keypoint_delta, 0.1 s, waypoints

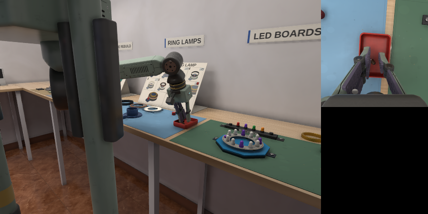R 108 237 754, 26 93 27, 79 -4 -61, 17. Base. Camera 1096, 0 25 97, 100 0 0

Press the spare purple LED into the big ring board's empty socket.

R503480499501501499501501499 B500500500
